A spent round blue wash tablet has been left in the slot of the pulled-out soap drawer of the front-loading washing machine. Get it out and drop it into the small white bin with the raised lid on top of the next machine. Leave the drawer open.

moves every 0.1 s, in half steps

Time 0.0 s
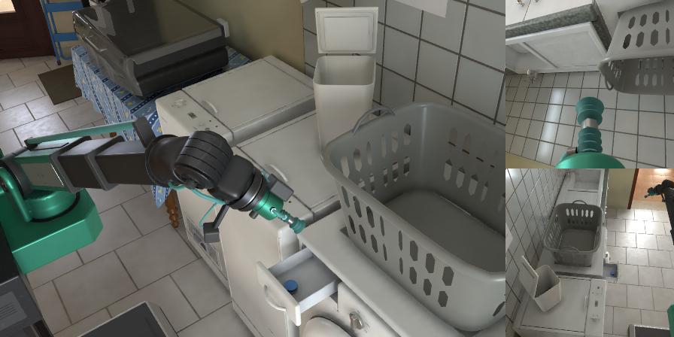C538 R505650399567574499468529590040e457625416

hold
R500510510
R497528523498498503500
R496546538495498509500
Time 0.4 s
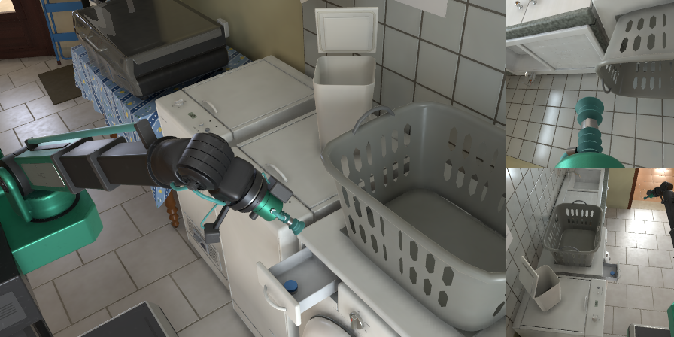C538 R505654403565576499467530590040e456627418

R494560549490496515500
R492566555484494523500
R493562553482494526500
R493560551480492528500
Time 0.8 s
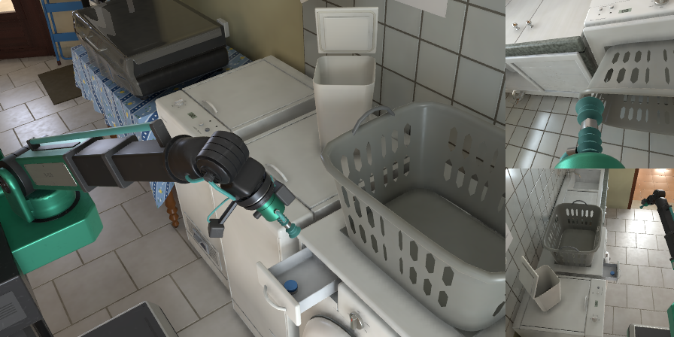C538 R503668414552585492458534584040e459636431

R493558548479488529500
R493556548480486528500
R494558549483484528500
R493564553483478525500
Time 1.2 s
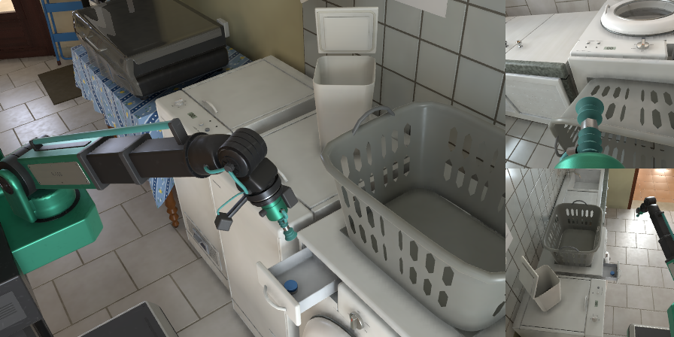C538 R502681425535592484442535573040e465644444

R492570558485474519500
R492574562487470513500
R492574562491466508500
R493576563492464507500
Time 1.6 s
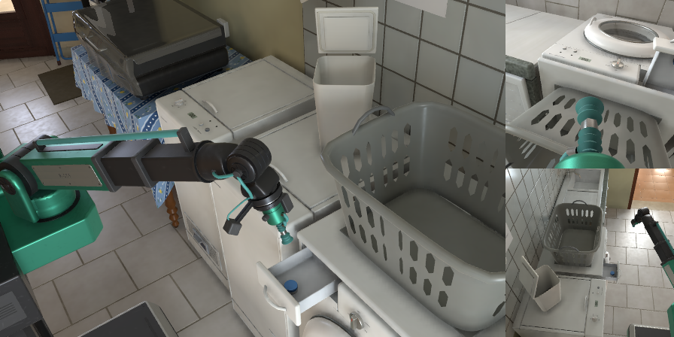C538 R500698438530594483423535554040e465657457

R493576561492464507500
R494576559492466507500
R493578561492464504500
R494576559492464504500
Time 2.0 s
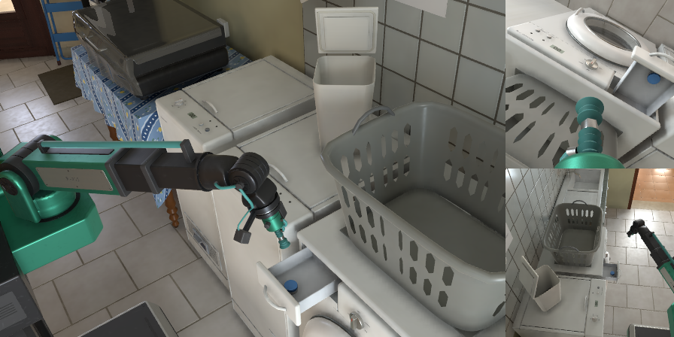C538 R498715451531594485410534529040e462672468

R495576557492466504500
R495578557492466504500
R494578556492464504500
R494576556492464504500
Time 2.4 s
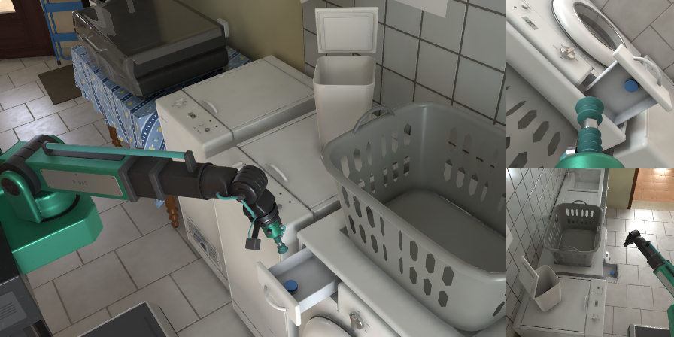C538 R497734466532594488405532498040e458691481

R495578555492466504500
R498578554492466504500
R497582556492464507500
R498582554494468508500
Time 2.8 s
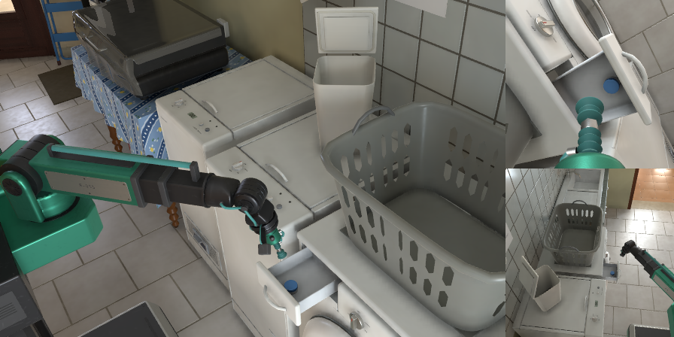C538 R496749476531595490407528475040e458702488

R498588554497470508500
R498592554498476509500
R500588551501484508500
R501582544503490510500
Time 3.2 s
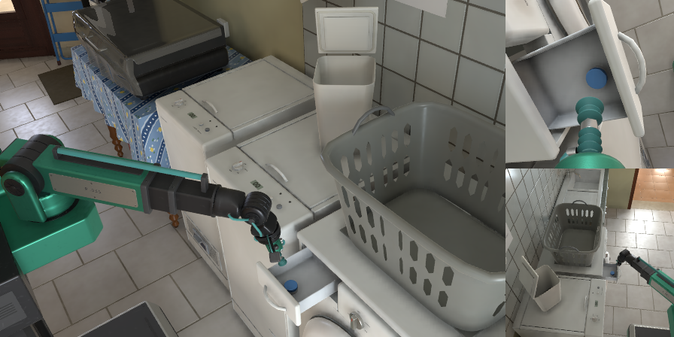C538 R496769488526596493411522460040e459717496

R503572535502494507500
R504558524502496504500
R503544515
R501528508
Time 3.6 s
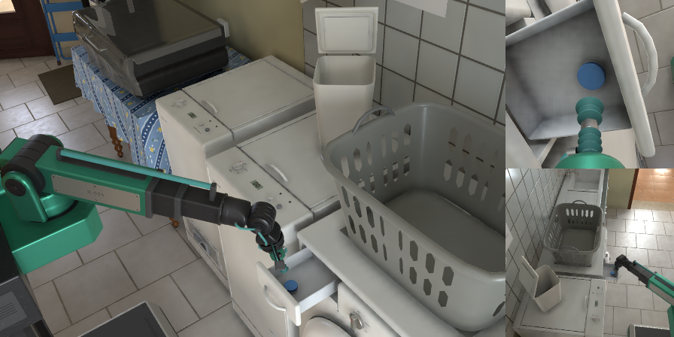C538 R497781492524597495411519458040e461728500

R500510503500498500500
hold
R500500500
hold
R504512501500500503500
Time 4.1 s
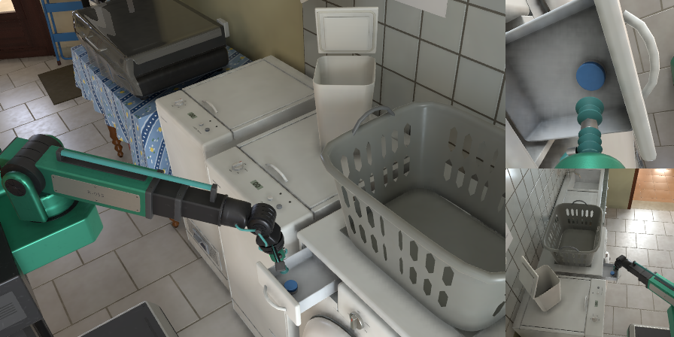C538 R497782493524597495412519457040e462730500

R509528502
R512542502501500506500
R512548502502500507460
R510548500502500507500
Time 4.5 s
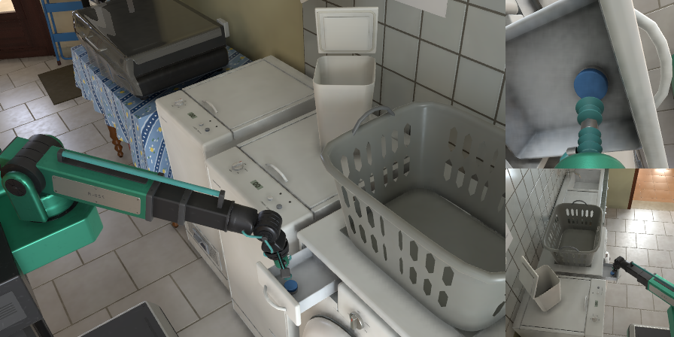C538 R499790493520598496411516457040e466736500

R507540501
R504530501
R500522500
R500512500
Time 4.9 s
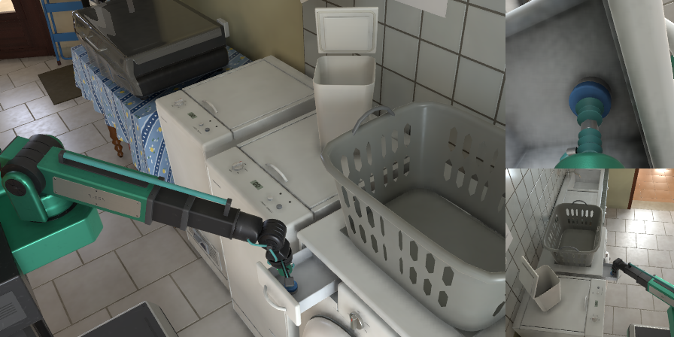C538 R500797493518598496411515457000e468742500

hold
hold
R503500500
R503482502
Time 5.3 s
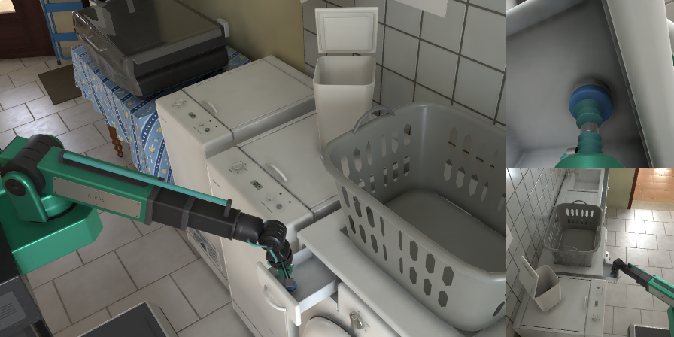C538 R500798493518598496411515457000e468743500

R504460508498498499500
R504438518498496496500
R505424529499494494500
R508414542499492492500
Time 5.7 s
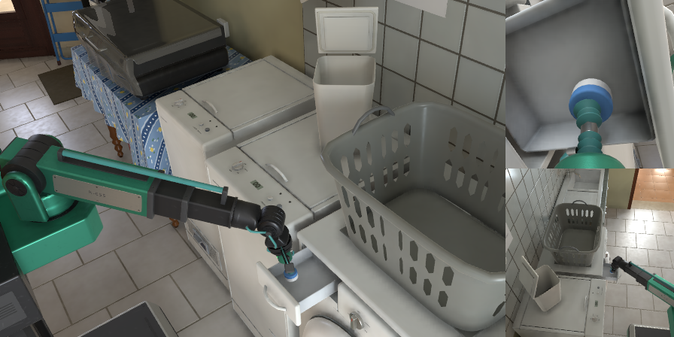C538 R501785497521598496412517455000e467732503

R507410552499492489500
R510410559498490486500
R510412561499488489500
R510416564500488490500
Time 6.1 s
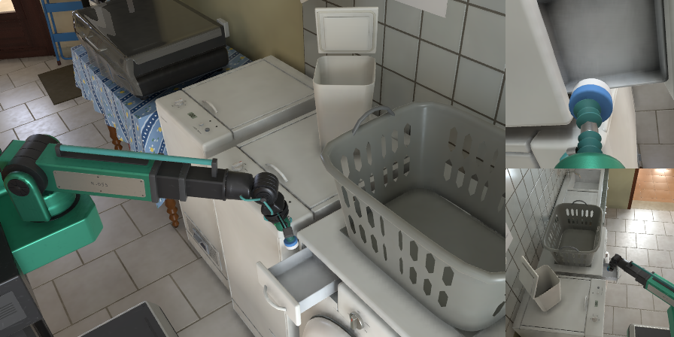C538 R503765509529596496418523448000e464716514

R512416568499488492500
R514416572499488494500
R515420571500488497500
R517420572501488498500
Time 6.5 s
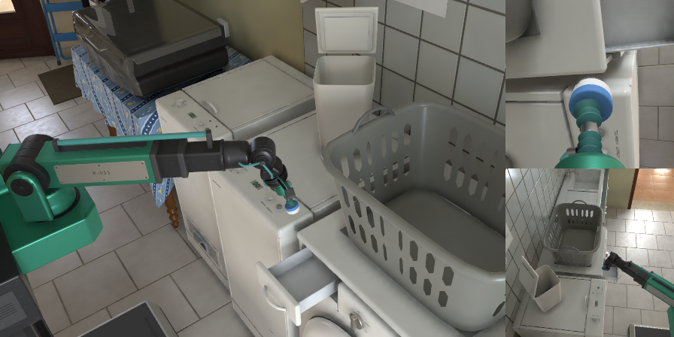C538 R506747525533594499424526441000e464702526

R517422572501488498500
R520424572501486498500
R524426573500486500500
R526426574500488500500
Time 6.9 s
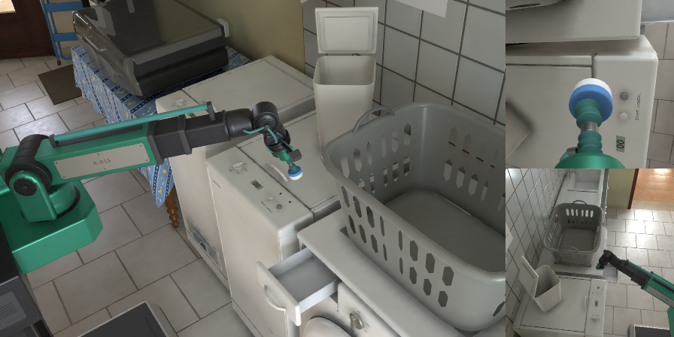C538 R510730541534594502430527434000e469687538

R529426576501488498500
R532430576501488498500
R532434576501488498500
R536434580501488498500
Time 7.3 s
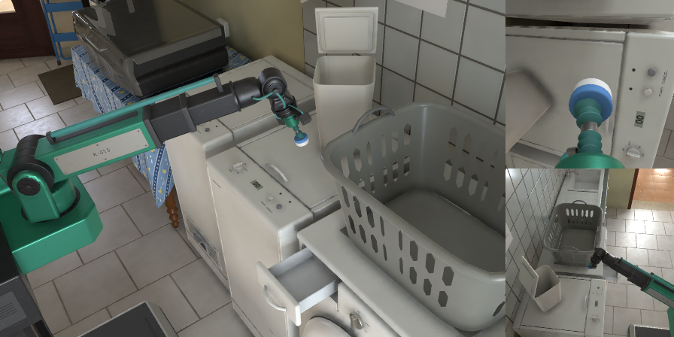C538 R516714558534594505437527428000e476674551

R539436579501488498500
R540440578500490500500
R542440582501490498500
R545446584501490498500
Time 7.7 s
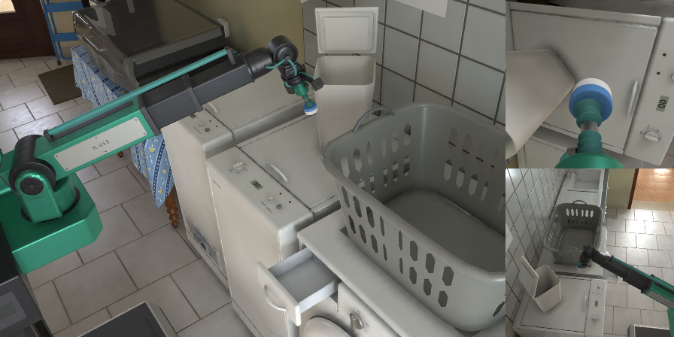C538 R525701575534594508443528423000e485662565

R545450584501490498500
R549456587501490498500
R549466590501490496500
R554478593501490496500
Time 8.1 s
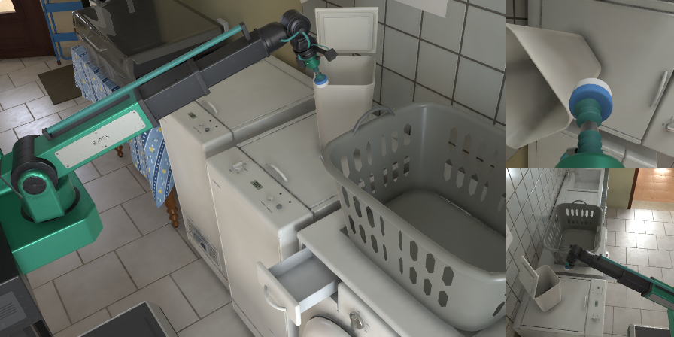C538 R535691595535593511449529419000e496653581

R556488593501490498500
R558506592501490498500
R554524586501492498500
R550544578501492498500
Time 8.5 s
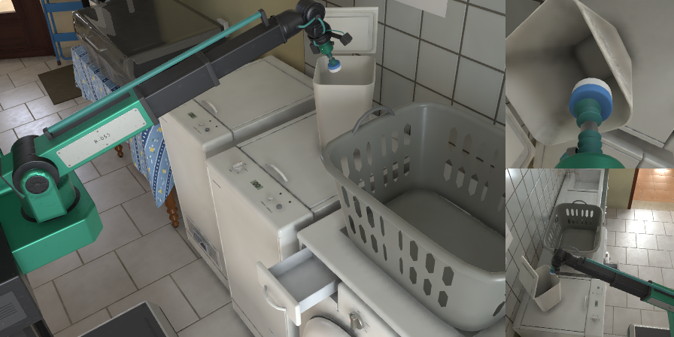C538 R547692615535593514455530416000e508654599

R546558567501494498500
R541562555501496498500
R529556541
R519544528501498498500
